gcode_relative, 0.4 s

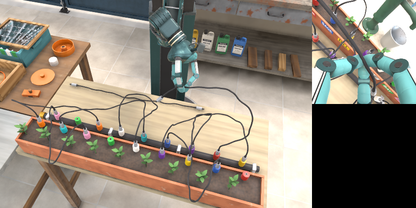R 509 11 327, 79 2 -61, 7 -100 6, 0, tips 0 -7 150, 6 3 150, -6 3 150. Base. Camera 1106 -78 982, -63 0 -78, 0 100 0

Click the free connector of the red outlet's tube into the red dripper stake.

G91 G1 X-49.9 Y-82.1 Z-17.9 A-0.1 B0.0 C-5.6 S0.0
